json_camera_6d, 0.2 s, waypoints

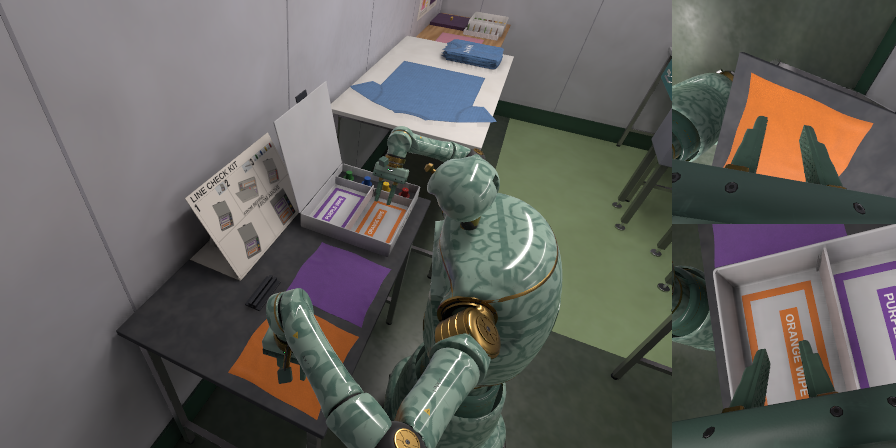R 162 -84 1394, -25 93 26, -91 -31 26, 32. L -92 319 877, -4 76 65, -96 -22 19, 36. Base. Camera 1765, 6 -75 -66
{"right": {"position": [0.162, -0.084, 1.394], "rotation": [-0.322, 0.169, -0.932, -0.913, -0.314, 0.258], "gripper": 0.032}, "left": {"position": [-0.092, 0.319, 0.877], "rotation": [-0.286, 0.617, -0.733, -0.957, -0.217, 0.191], "gripper": 0.036}, "base": [0.000, 0.000, 0.000]}

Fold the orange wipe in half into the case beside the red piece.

{"right": {"position": [0.130, -0.054, 1.357], "rotation": [-0.321, 0.166, -0.932, -0.913, -0.317, 0.258], "gripper": 0.032}, "left": {"position": [-0.100, 0.320, 0.883], "rotation": [-0.311, 0.611, -0.728, -0.950, -0.233, 0.210], "gripper": 0.036}, "base": [0.000, 0.000, 0.000]}
